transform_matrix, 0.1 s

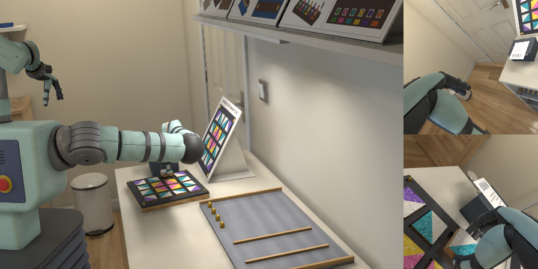R 566 -276 57, 0 0 -100, 83 56 0, 35, tips 13 15 104, 17 63 105, 3 63 105. L 402 54 379, 0 0 -100, -100 0 0, 81, tips 13 10 103, 18 -89 104, 3 -90 105. Base. Camera -1067 -868 717, 92 25 -29, 24 -97 -8
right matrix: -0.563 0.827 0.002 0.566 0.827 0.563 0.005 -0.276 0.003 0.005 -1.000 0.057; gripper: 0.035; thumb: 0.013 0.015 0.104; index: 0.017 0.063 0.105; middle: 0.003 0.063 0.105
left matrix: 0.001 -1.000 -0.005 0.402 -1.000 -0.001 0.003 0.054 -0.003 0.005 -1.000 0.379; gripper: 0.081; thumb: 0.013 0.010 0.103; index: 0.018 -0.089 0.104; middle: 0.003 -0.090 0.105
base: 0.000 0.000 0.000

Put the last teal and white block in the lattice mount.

right matrix: -0.563 0.827 0.002 0.566 0.827 0.563 0.004 -0.275 0.002 0.004 -1.000 0.049; gripper: 0.020; thumb: 0.014 0.030 0.102; index: 0.017 0.053 0.103; middle: 0.003 0.058 0.103
